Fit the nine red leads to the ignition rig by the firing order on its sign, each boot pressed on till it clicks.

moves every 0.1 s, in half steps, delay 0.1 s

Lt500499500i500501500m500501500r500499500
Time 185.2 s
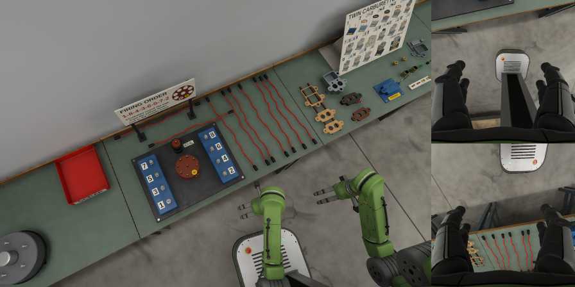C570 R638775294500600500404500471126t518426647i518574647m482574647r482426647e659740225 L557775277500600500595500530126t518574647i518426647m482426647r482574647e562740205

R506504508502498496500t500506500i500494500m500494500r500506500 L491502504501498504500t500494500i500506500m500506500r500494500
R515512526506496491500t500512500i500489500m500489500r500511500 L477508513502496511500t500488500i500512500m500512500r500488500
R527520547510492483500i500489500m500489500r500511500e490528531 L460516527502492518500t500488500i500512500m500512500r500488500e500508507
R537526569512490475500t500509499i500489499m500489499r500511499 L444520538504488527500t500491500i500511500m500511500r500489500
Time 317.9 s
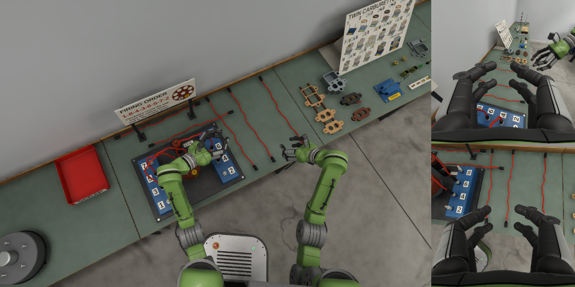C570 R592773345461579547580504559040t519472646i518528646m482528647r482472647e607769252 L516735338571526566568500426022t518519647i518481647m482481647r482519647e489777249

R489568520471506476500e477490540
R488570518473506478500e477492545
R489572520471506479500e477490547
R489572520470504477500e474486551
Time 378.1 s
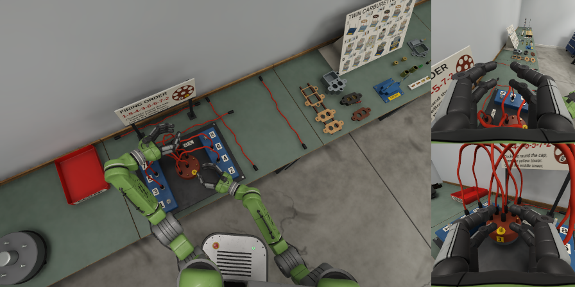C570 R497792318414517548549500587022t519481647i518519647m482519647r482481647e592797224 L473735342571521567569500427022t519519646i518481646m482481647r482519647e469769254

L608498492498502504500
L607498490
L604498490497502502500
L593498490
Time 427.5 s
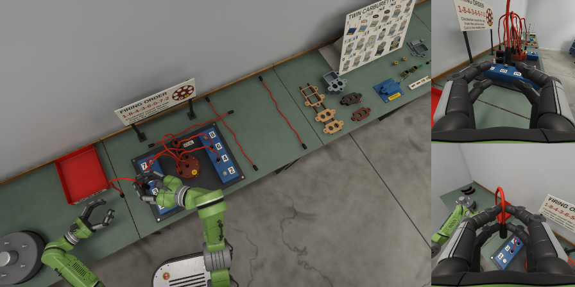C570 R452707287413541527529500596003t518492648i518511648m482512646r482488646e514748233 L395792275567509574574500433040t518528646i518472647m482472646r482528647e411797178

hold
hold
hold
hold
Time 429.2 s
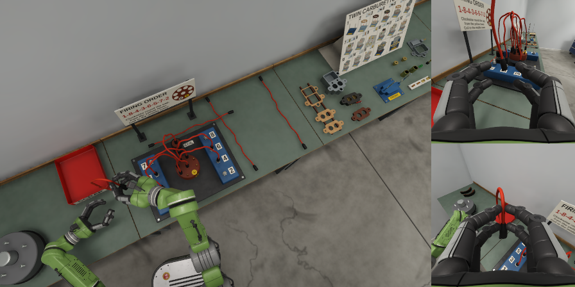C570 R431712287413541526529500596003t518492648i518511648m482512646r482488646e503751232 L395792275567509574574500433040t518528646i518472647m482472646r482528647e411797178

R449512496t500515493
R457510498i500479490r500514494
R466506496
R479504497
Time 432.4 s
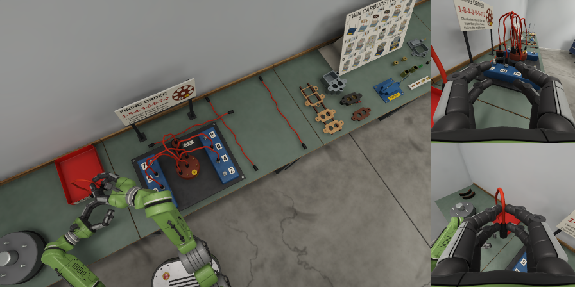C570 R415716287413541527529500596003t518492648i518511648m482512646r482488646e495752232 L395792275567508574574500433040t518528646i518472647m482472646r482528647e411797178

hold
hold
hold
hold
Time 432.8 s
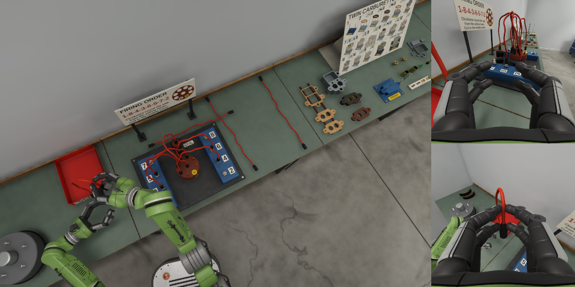C570 R415716287413541527529500596003t518492648i518511648m482512646r482488646e495752232 L395792275567508574574500433040t518528646i518472647m482472646r482528647e411797178

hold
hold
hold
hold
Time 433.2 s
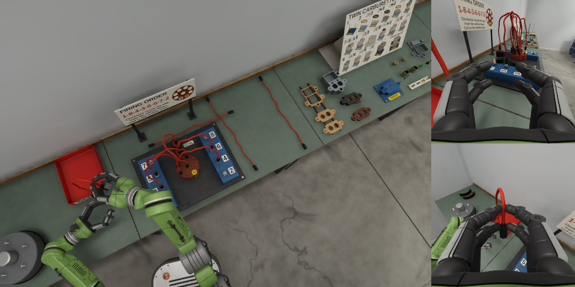C570 R415716287413541527529500596003t518492648i518511648m482512646r482488646e495752232 L395792275567508574574500433040t518528646i518472647m482472646r482528647e411797178

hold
R528492503
R553486507
R563486508
R564486509
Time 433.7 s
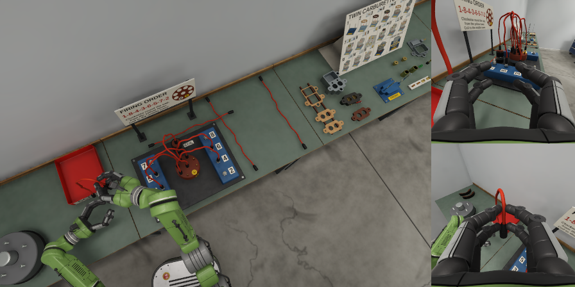C570 R421715288413541527529499596003t518492648i518511648m482512646r482488646e497752232 L394792275567508574574500433040t518528646i518472647m482472646r482528647e411797178

R562486509t500517492i500478489m500483492r500515493
R561486507t500515492i500479490m500485493r500514494
R562484509
R562486509
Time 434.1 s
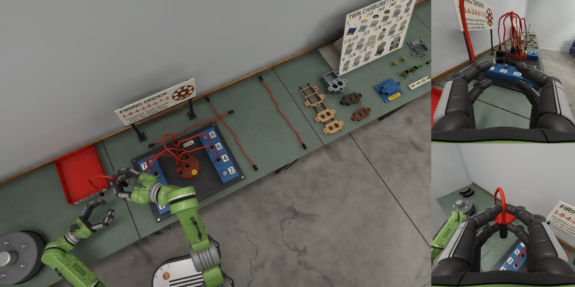C570 R434712290413541527529500596003t518492648i518511648m482512646r482488646e505750233 L395792275567508574574500433040t518528646i518472647m482472646r482528647e411797178

R561486507t500516493
R559486508
R551486507
R542490505
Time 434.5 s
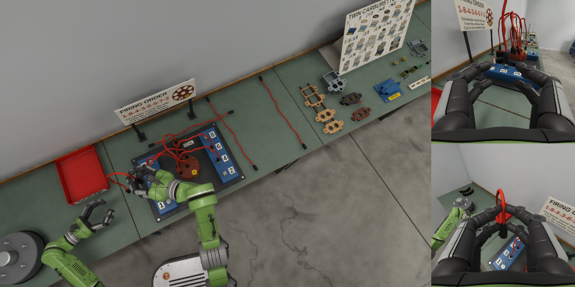C570 R447709292413541527529500596003t518491648i518511648m482512646r482488646e512747234 L395792275567508574574500433040t518528646i518472647m482472646r482528647e411797178

R531492503
R520494501
hold
R503498498
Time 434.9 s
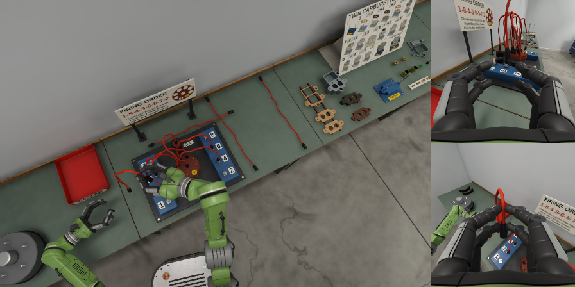C570 R454707293413541527529500596003t518491648i518511648m482512646r482488646e516746234 L395792275567509574574500433040t518528646i518472647m482472646r482528647e411797178

hold
hold
L524484518499500498500i500502500m500501500r500499500
L546472536497500495500
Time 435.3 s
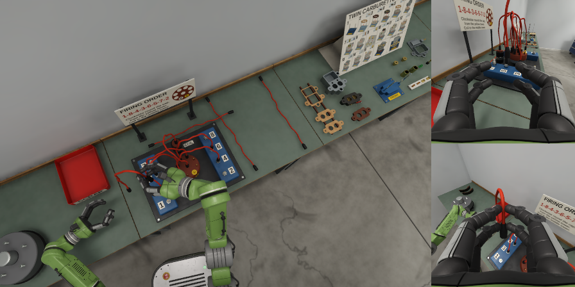C570 R455707293413541526529500596003t518491648i518511648m482512646r482488646e516746234 L395792275567509574574500433040t518528646i518472647m482472646r482528647e411797178

L554468543495500496500t500494499i500510497m500509498r500490497
L551470543495500496500t500499501i500503500m500502500r500498500
L544472536497498495500t500498500i500505499m500504499r500495499
L536478529497498495500t500490498i500515496m500515496r500485496
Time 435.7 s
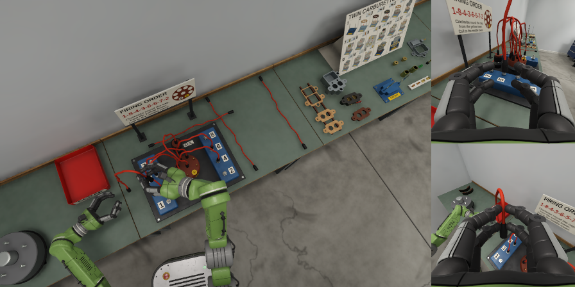C570 R455707293413541527529500596003t518491648i518511648m482512646r482488646e516746234 L405786284567509573574495433031t518525646i518478645m482477646r482522645e413795180

L527484522t500497500i500503500m500503500r500497500
L520488515t500491498i500510497m500511497r500490497
L512494507t500505502i500490503m500492503r500509503
L506496501t500504501r500508502
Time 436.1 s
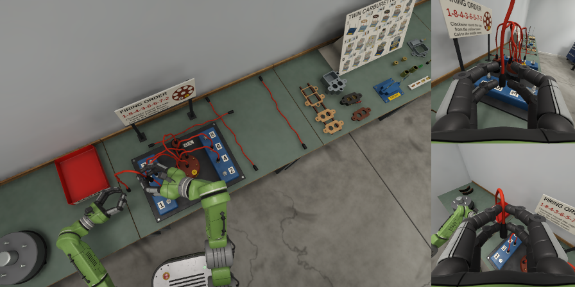C570 R455707293413541527529500596003t518491648i518511648m482512646r482488646e516746234 L412782290567509574574493434019t518520646i518485645m482484644r482516644e414795182

L502498499
hold
Lm500498500
hold
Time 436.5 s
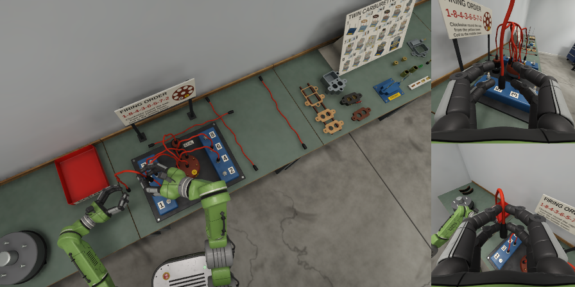C570 R455707293413541527529500596003t518491648i518511648m482512646r482488646e516746234 L412782290567509574574493434031t518524647i518476647m482476647r482523646e414795182

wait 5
L507498507496500505500t500495500i500506500m500505500r500496500
L514498517492500510500
L514498517493500507500t500495500m500505500r500496500
L511500512496500505500t500495500i500506500m500505500r500496500
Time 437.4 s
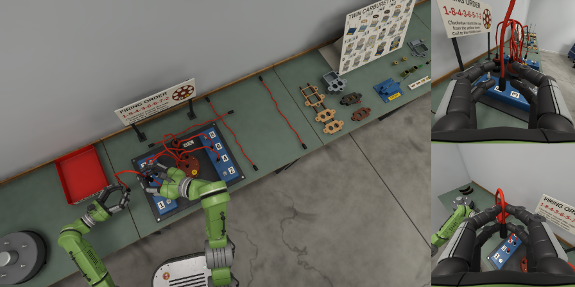C570 R455707293413541527529500596003t518491648i518511648m482512646r482488646e516746234 L414782292567513574575494434025t518520647i518480647m482479647r482521646e414794184

L509500506t500495500i500506500m500505500r500496500
L507500503t500495500i500506500m500505500r500496500
Lt500495500i500506500m500505500r500496500
Lt500495500i500506500m500505500r500496500
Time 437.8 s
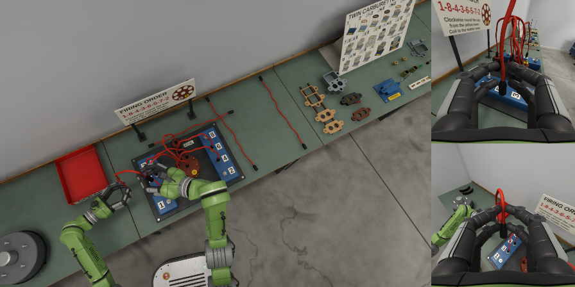C570 R455707293413541527529500596003t518491648i518511648m482512646r482488646e516746234 L415782294566516573575494434012t518514647i518486647m482484647r482517646e414793185

Lt500495500i500506500m500505500r500496500
Lt500495500i500506500m500505500r500495500
Lt500494500i500507499m500500499r500501500
Lt500493499i500508498m500500499r500500499
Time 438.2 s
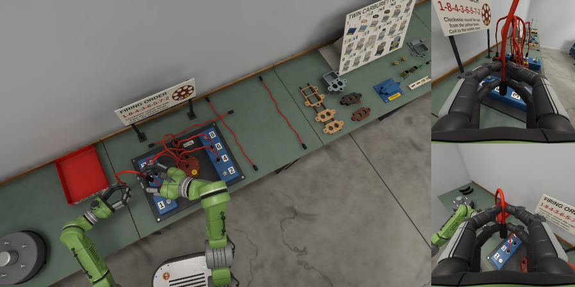C570 R455707293413541527529500596003t518491648i518511648m482512646r482488646e516746234 L415783294566516573575494434004t518511647i518490648m482488647r482514647e414793185

Lt500496499i500506498m500504499r500496499
Lt500490495i500516493m500515495r500486495
Lt500487493i500521490m500519493r500482493
Lt500486493m500518492r500483493
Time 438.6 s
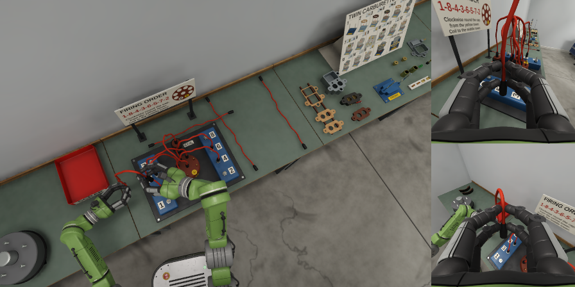C570 R455707293413541527529500596003t518491648i518511648m482512646r482488646e516746234 L415783294566516573575494434003t518510648i518490649m482488647r482513647e414793185

Li500521490m500518492r500483493
Lr500482492
Lt500485493i500522489m500519491
Lr500481492
R504506499501500502500 L501498502t500484492i500524488m500520490r500480491
R522540507502500506500 L505498511t500483492m500521490
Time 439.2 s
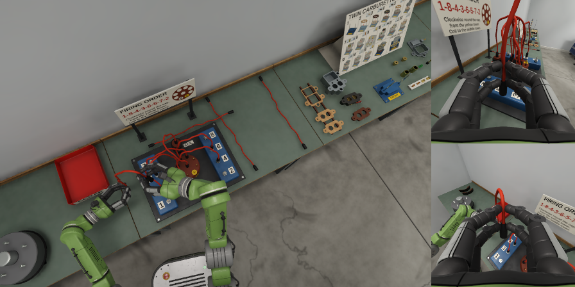C570 R455707293413541527529500596003t518491648i518511648m482512646r482488646e516746234 L415783294566516573575494434003t518510648i518491648m482490647r482512646e414793185

R540576516501500509500 L511500519i500525487r500479491
R551592521502498511500t500517492i500478489m500483492r500515493 L514500524503500501500m500522489r500479490
R552596520502498511500 L512500525t500482491i500526486m500523489r500478490
R550596520502498511500t500519491i500475488m500480491r500518492 L511500527i500527486m500523488r500478489
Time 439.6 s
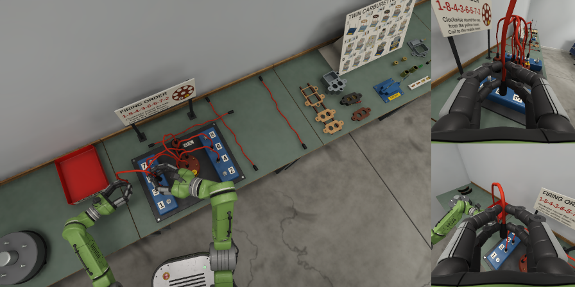C570 R462721297411536527529500596003t518491648i518511648m482512646r482488646e521758231 L417783298566515573575494434003t518510648i518491648m482490647r482512647e413793188

R546594517502496511500t500521489i500472485m500477489r500521490 L511500524503500501500t500481491i500527485m500524488r500477489
R547594519502498511500t500516493i500480491m500485494r500513495 L510500525t500481490m500525487r500476488
R548594521502498511500t500517492i500478490m500484493r500515494 L510500525t500480490i500528484
R548596521502498511500t500516493i500480491m500485494r500513495 L512500525502500499500i500529484r500475488
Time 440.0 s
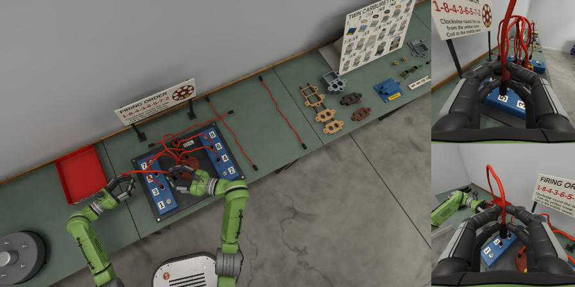C570 R473742301408527526528500596003t518491648i518511648m482512646r482488646e526773224 L419783305567514573574496433003t518510648i518491648m482490647r482512647e412792192

R548596521503498508500 L512500525t500480489i500530483m500526486r500475487
R545592520503500508500r500514494 L511502524503500501500t500479489m500527486r500474487
R545588523503502508500 L510500525i500531482m500527485r500474486
R539582529502508506500 L510502525504504499500t500478489m500528485r500473486
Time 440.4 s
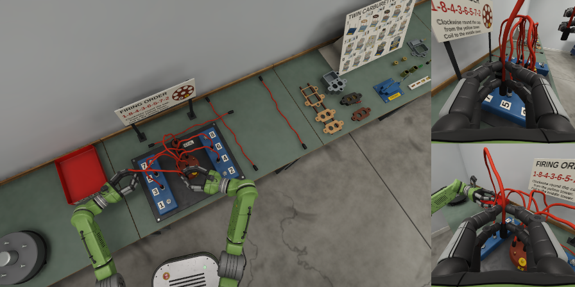C570 R483763306406520526527500596003t518492648i518511648m482512647r482488646e530782220 L422784311567513573574496433003t518510648i518491648m482490647r482512646e412792196

R532574536501516504500 L511506527506508498500t500478488i500532481m500528484
R524564542499524503500 L511510527505512497500m500529484r500472485
R515554548500530500500t500518491i500476488m500482491r500517492 L511510527507514495500t500477487i500533480m500529483r500471484
R509544552501532497500t500520490i500473486m500479490r500520491 L513512530508510497500m500530483
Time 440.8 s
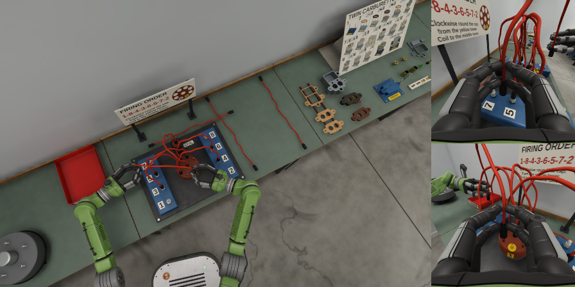C570 R491780315408516536537501593003t518492648i518511648m482512647r482488646e531788219 L425785317571510569570497428003t518510648i518491648m482490647r482512646e410790203

R500534553501528497500t500522488i500470483m500476487r500523488 L514516534504506499500t500476487i500534479m500530482
R490524553500520500500t500524486i500467481m500473485r500525486 L516522538503498501500m500531482r500470483
R482516551500514500500t500526485i500465478m500470483r500528484 L517526539501490502500i500535478m500531481
R475508546t500527484i500463477m500469482r500529483 L516526538498486504500t500475485i500536477m500533480r500468481
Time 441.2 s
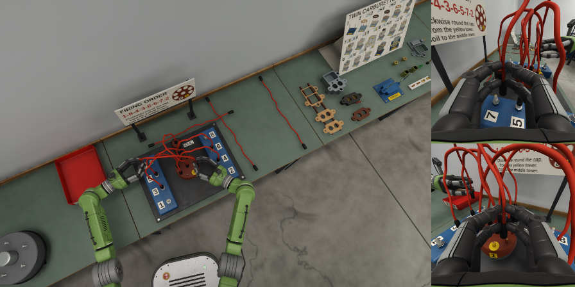C570 R491789327417517553554500584003t518492648i518511648m482512646r482489646e529791219 L428789325575506566566500425003t518510648i518491648m482490647r482512646e409788211

R477502537 L514522534498486504500
R481498525 L510516522498488501500
R488498515t500525486i500467480m500473485r500525486 L506510513498492501500
R495498506t500518491i500475488m500482492r500516493 L503504505
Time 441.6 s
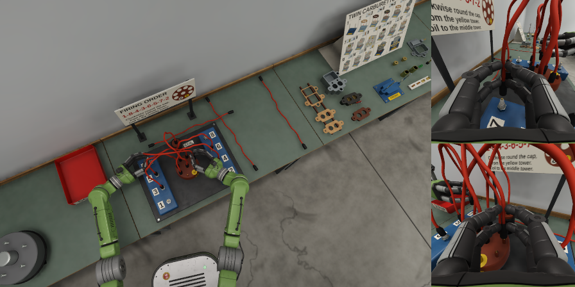C570 R487791336418517555556500583003t518492648i518511648m482512646r482489645e528790225 L431794333568508573573500432003t518510647i518491648m482490647r482512646e411788213

R497498499t500515493i500480491m500486494r500512495 L501498502500498500500
hold
R499496498
L501498497
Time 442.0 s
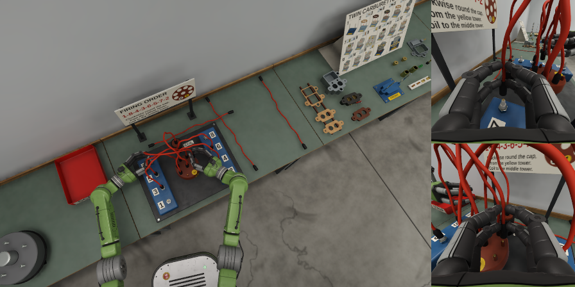C570 R486791337419517556556500583003t518492648i518511648m482512646r482489646e528790226 L431795334567509574574500433003t518510647i518491648m482490647r482512646e412788214

hold
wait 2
R498498497
hold
hold
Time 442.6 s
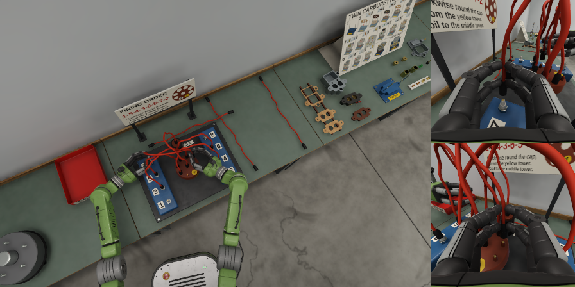C570 R486791337419517556556500583003t518492648i518511648m482512646r482489646e528790226 L431795334567509574574500433003t518510647i518491648m482490647r482512646e412788213

hold
R498508497 L499508496
R497520495499500498500 L498518494
R498522494 L498520494
R499520496 L499518496501500502500
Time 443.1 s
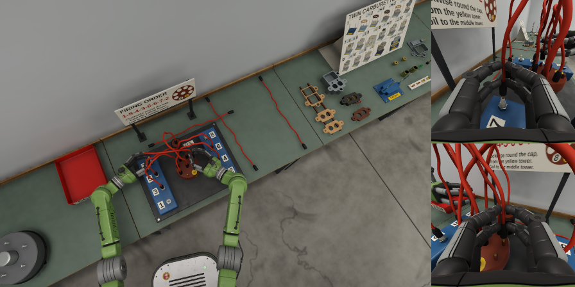C570 R485793337419517556556500583003t518492648i518511648m482512646r482489646e528790226 L431797334567509574574500433003t518510647i518491648m482490647r482512646e412789213

R501518497 L501518497
R501516497 L501516497
R502514496 L499516496
R504516495t500517492i500478490m500483493r500514494 L498516497
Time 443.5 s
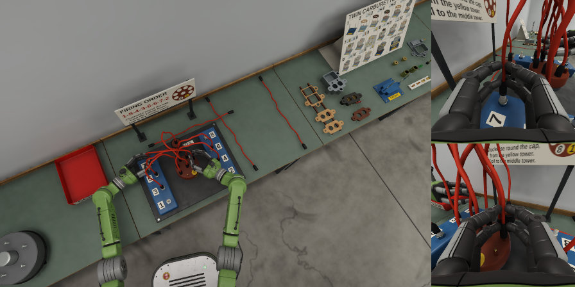C570 R485797337419517556556500583003t518491648i518511648m482512647r482489646e528792225 L431801333567509574574501433003t518510647i518491648m482490647r482512646e412790213

R504518495t500519491i500475488m500480491r500518492 L498518497
R502516496t500521489i500472485m500477488r500521490 L499514498
R501512497t500523488i500469483m500474486r500523488
Rt500525486i500466480m500471484r500526486
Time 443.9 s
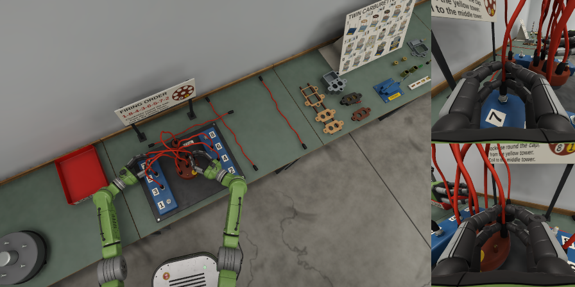C570 R486799336419517556557500582003t518492648i518511648m482513647r482489645e528792225 L431803333567508574574501433003t518510647i518491648m482490647r482512646e412790213

Rt500527484i500463477m500468481r500528483
hold
R501514497t500531481i500459472m500463477r500533479 L499514498t500471482i500541471m500538475r500463476
R501524497t500539471i500449456m500453463r500543466 L499524498t500462473i500551456m500548460r500453462
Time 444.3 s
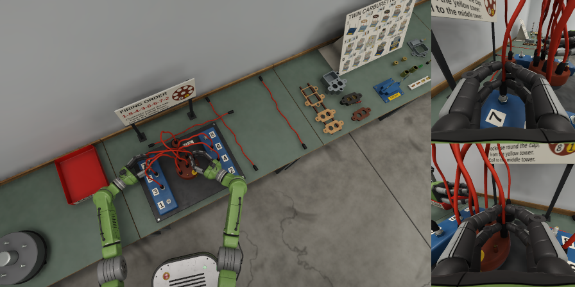C570 R486799336419516556557500582003t518492648i518511648m482512646r482490645e528792225 L431803333567508574574501433003t518510647i518491648m482490647r482512646e412790213

R501534497t500540470i500448454m500452461r500545464 L499536498t500461471i500552453m500549458r500451460
R501542497t500540469m500452460 L501544497
R499544498496500498500 L501544497
R497546499 L500548500494500502500
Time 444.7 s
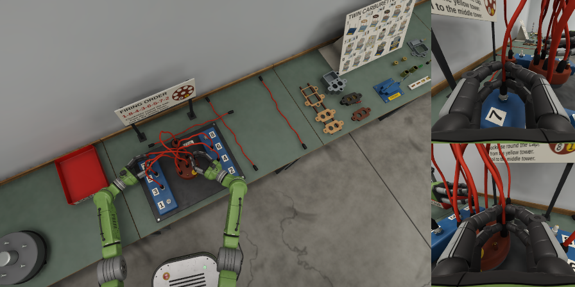C570 R487800336419515556557499582002t518492648i518511648m482512646r482491644e528793225 L430804333567507574574502433002t518509647i518491648m482491646r482512646e411791214

L500548500
hold
hold
R497528502 L500530500
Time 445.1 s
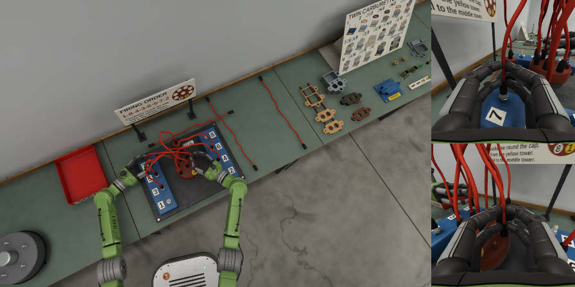C570 R487800336419514557557498582002t518492648i518511648m482512646r482491644e528793225 L430804333566506574575502433002t518509647i518491648m482491646r482512646e411791215

R497510502 L501512502
R497502499 L500502500
R497496499 L502496499
R497494499 L502494499
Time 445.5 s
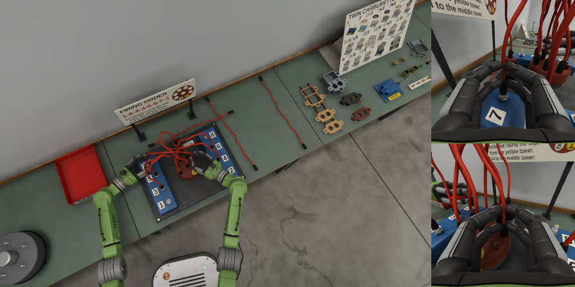C570 R487800336419517556557500582002t518492648i518511648m482512646r482491644e528793225 L430804333567509574574500433002t518509647i518491648m482491646r482512646e412791213

L501494497r500451460
R498494497
hold
hold
